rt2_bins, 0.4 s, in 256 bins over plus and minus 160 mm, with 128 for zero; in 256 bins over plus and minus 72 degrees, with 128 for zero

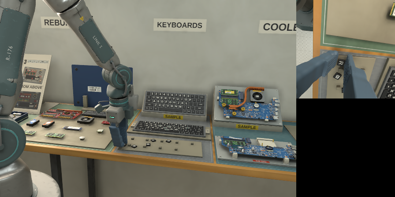R 426 -63 19, 13 4 -99, 94 32 14, 18. Base. Camera -217 -658 427, 77 58 -27, 60 -80 2

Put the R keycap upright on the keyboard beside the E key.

0 122 126 128 128 129 113 204 128 128 128
